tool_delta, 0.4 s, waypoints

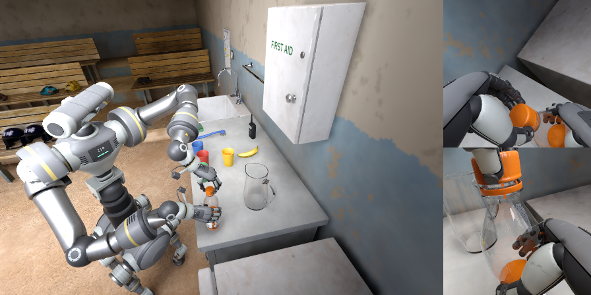R -85 702 556, 31 65 69, 91 0 -41, 49, tips 12 7 104, 18 70 106, 3 68 106, -11 67 102, -23 68 92. L -86 584 549, 0 100 0, -99 0 12, 27, tips 13 -20 104, 20 -59 105, 5 -60 105, -8 -33 54, -18 -33 48. Camera 820, -4 57 82, 100 7 0

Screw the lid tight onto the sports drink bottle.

R500500500500500500485t499518498i500499500m501486497r500498500l500500500 L501499501500500566485t502479494i498512497m500511497r500500497l501499498
